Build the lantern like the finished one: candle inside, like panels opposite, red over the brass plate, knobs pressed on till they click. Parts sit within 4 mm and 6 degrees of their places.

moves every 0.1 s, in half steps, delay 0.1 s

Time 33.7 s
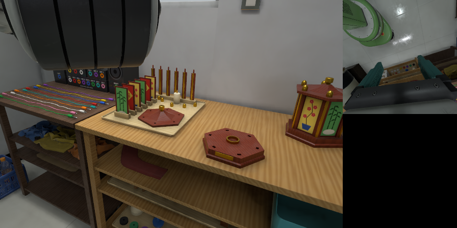C523 R381543329500600500420500559094e438509388

hold
R500496500
R500486500e500486500
R500472500e500472500
R500458500e500460500
R500450500e500452500
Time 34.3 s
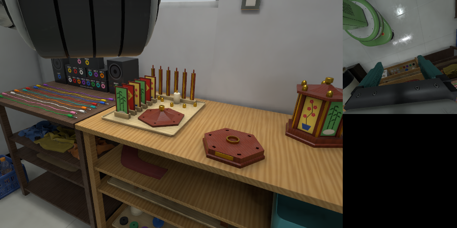C523 R381539329500600500420500559094e438506388

R500446500e499448498
R500450500e500452500
R500452500e500454500
R500454500e500456500
R500456500e500456500
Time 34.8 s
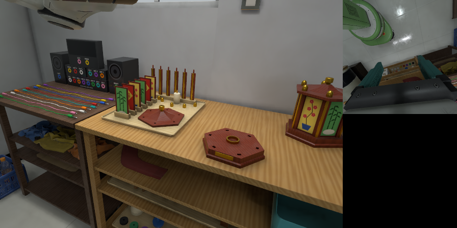C523 R381525329500600500420500559094e438493388

R500458500e500456500
R502460499e500458500
R502462499e500464500
R500462500e500466500
R499464498e500464500
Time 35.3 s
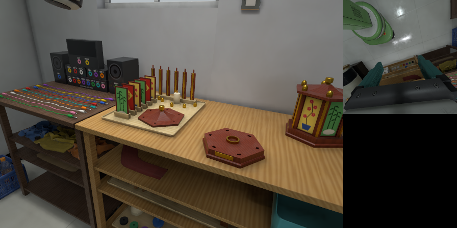C523 R381514329500600500420500559094e438482388

R499466498e500464500
R500472500e502470499
R500484500e503482501
hold
hold
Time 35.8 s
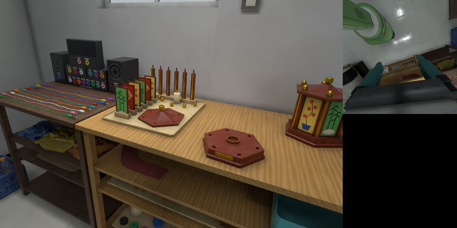C523 R381508329500600500420500559094e438474388

R500498500
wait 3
R496500500499504503500
R490500503500508504500
R486500503499512507500e504496503
R479500503497518511500e506496503
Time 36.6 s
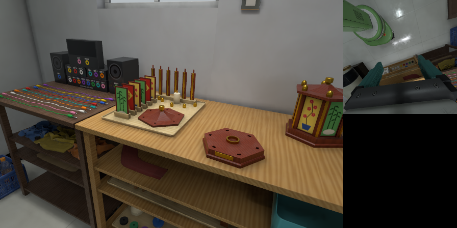C523 R380508329498600500421499562094e439475388

R472500506497524515500e509500504
R465500510496528518500e513500507
R461500512495532521500e513498507
R455496513495534523500e513500507
R450492516492538527500e515500507
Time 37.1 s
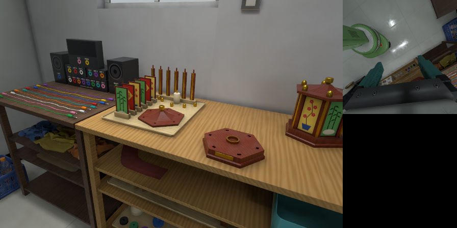C523 R372508331484599499438491578094e441474390

R446490518490540531500e518498508
R444486522489542534500e522498511
R443480525486542537500e524502510
R441474525484540541500e523502508
R444468526480540543500e525504509
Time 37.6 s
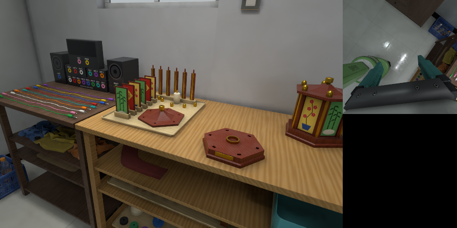C523 R358505337457590501474487596094e445474392

R445462525478538544500e529500511
R449456523475534546500e528500510
R453450519473530547500e528500510
R462446514471524548500e534500511
R470444507471518548500e534498511
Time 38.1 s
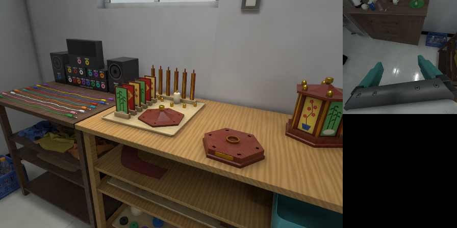C523 R344495343426567504509504599094e452473394

R478444498469510547500e535500510
R488444486467502543500e532500508
R498448476467496539500e532500508
R508456464468488533500e529496507
R520466453470480528500e534492509
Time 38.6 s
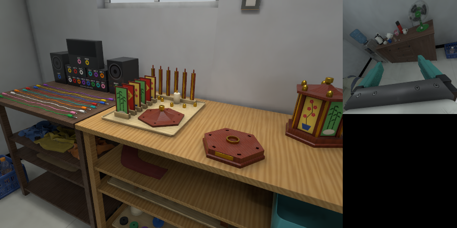C523 R339481342406533496509537593094e461472396

R531482444473474522500e531492506
R542500438475470513500e533492507
R552520433477466504500e533490507
R563538431481464494500e532492505
R570558436487462484500e531492503
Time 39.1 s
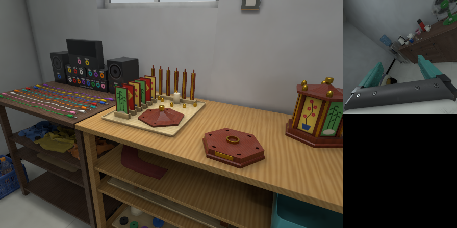C523 R348478327406513468481557580094e469470398

R578576443491464475500e534490504
R584596454495468466500e534492504
R592608463499472462500e530490502
R597616477504476457500
R600624495508482452500e524474503
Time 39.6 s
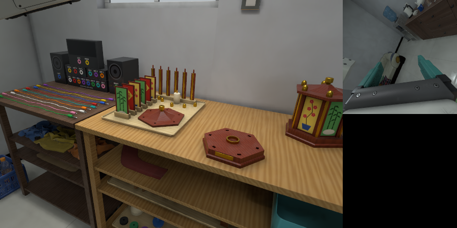C523 R369499313425529441474569567094e477468399

R601626509512488448500
R601628527517494447500e519476501
R603622537521498447500
R600620553525504450500
R598608558526508452500e527508499
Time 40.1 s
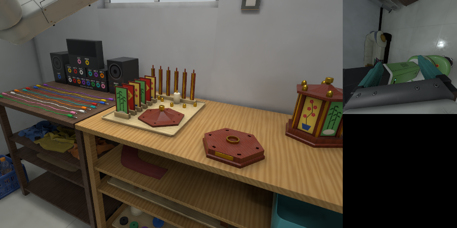C523 R396533316451564441500568574094e482460399

R597598568528512455500e571570500
R589590579530518459500e556546499
R583574576530516463500e521500497
R578564576530516468500e511490499
R573554574529518473500e512492498
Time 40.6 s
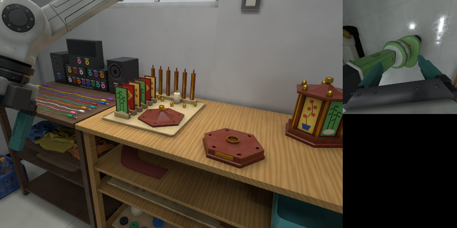C523 R421558334477590464532542585094e492464398

R565544569528518476500e511492499
R558536564525516479500e511494499
R550528557523514483500
R543520549520512487500
R534514541517512489500
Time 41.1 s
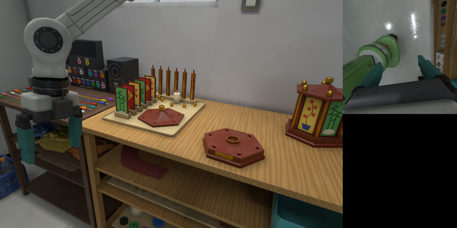C523 R439570351493599488551514585094e496462398

R527510533514510492500
R520508523511506494500
R512504514507502496500
hold
hold
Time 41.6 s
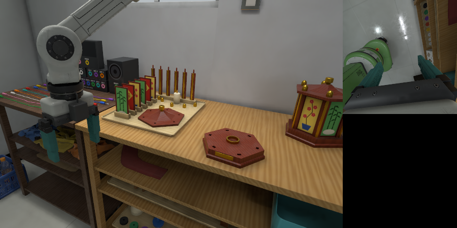C523 R445572359500600500557500582094e498462397

R500500500
hold
R504498500500502500500
R516490500
R532478505
R559464511e575458479
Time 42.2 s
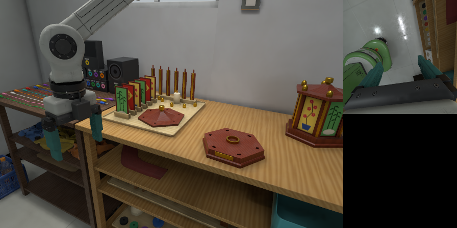C523 R448571360500600500558500582094e499461397

R579454516e603448464
R591448516e623446446
R593446515e641456425
R595444516e649466402
R595444516e646470384
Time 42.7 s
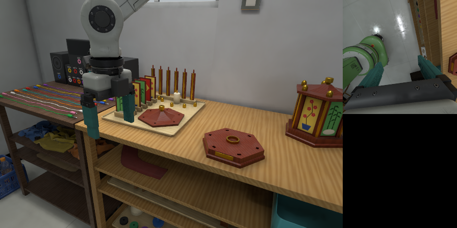C523 R469558364500600500558500582094e527448385

R594444517e634474370
R594446517e609470365
R596446518e586468362
R595446519e575476358
R595444519e559484363
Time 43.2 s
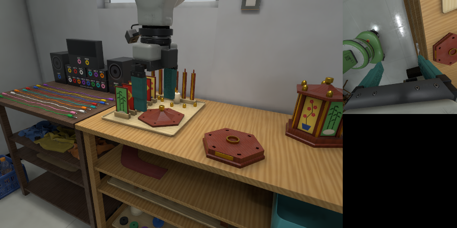C523 R495544368500600500558500582094e558440351

R595444519e544492371
R596444518e527484383
R594446517e521498393
R592448518e515504407
R582454517e507498430
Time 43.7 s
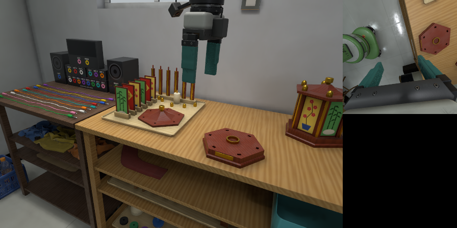C523 R519529372500600500558500582094e569436318

R560464513
R536478508
R515490503
R504498500
R500500500
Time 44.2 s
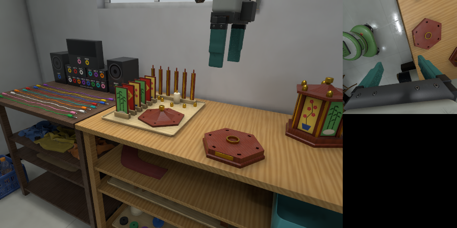C523 R531522374500600500558500582094e569435307

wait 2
B503504501
B508509503
B513515504
B517521505
B521526506
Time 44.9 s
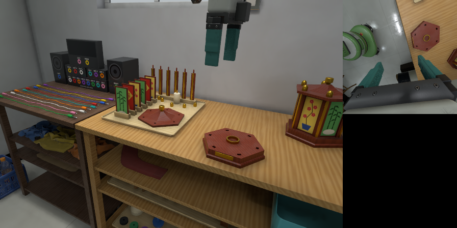C523 R529522379500600500557500582094e568435312

B525531508
B529535509
B532538510
B534542511
B536545512
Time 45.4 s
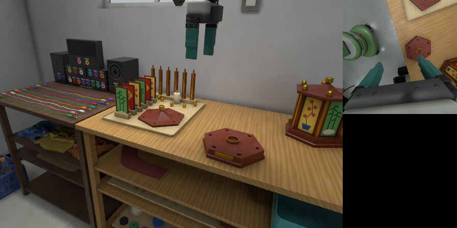C523 R519522404500600500555500584094e560435338

B538547512
B539548512
B539548512
B539548513
B538547513
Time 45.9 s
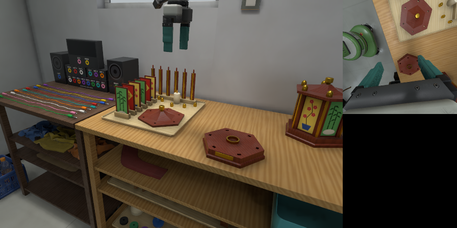C523 R503522440500600500551500586094e546435376

B537545512
B535542511
B532539510
B529536509
B526532508
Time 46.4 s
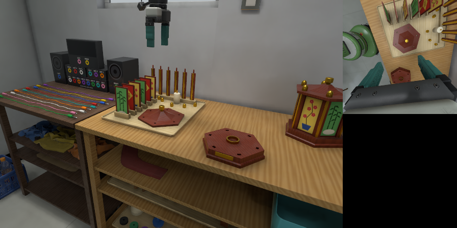C523 R486523473500600500547500588094e532435410

B523527507
B518522506
B513516504
B509510503
B504505501
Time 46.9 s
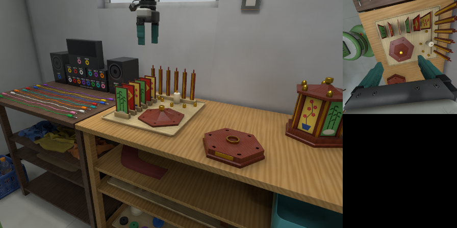C523 R475523491500600500545500589094e524435430

hold
hold
hold
hold
hold
